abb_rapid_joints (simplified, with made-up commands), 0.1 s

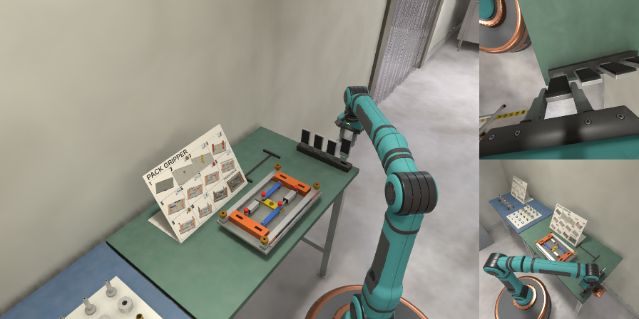R joints 49 0 95 0 85 42, 454 -446 160, 0 0 -100, 100 -1 0, 44. Base. Camera -21 850 1130, 50 -59 -63, -77 -63 -2
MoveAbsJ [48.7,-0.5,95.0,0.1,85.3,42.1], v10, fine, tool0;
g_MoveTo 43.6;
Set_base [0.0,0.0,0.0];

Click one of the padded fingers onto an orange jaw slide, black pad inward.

MoveAbsJ [44.4,-3.6,94.9,0.2,88.5,46.3], v300, fine, tool0;
g_MoveTo 30.0;
Set_base [0.1,0.0,0.0];
